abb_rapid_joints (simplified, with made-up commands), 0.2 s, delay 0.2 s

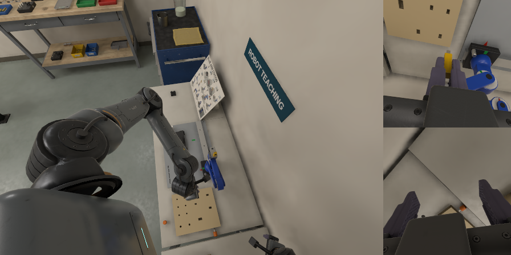R joints -7 9 -17 105 22 -94 46, 391 -221 971, 6 -7 -100, -77 -64 0, 94. L joints 43 44 -100 121 -45 -61 -56, 255 131 964, 25 -9 -96, 29 96 -1, 11. Torso joints 667. Base. Head 61 61. Camera 191 57 1782, 23 42 -88, 88 -48 0
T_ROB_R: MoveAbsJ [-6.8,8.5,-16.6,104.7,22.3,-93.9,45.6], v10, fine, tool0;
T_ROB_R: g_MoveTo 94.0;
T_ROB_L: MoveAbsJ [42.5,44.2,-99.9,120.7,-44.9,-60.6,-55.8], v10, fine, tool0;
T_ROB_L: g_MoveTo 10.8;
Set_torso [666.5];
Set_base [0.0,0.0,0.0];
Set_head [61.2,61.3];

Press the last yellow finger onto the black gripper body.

T_ROB_R: MoveAbsJ [-6.8,8.6,-16.7,104.7,22.3,-93.9,45.7], v10, fine, tool0;
T_ROB_L: MoveAbsJ [49.0,54.2,-91.5,130.4,-62.7,-51.9,-45.7], v300, fine, tool0;
T_ROB_L: g_MoveTo 0.0;
Set_base [0.0,0.1,0.0];
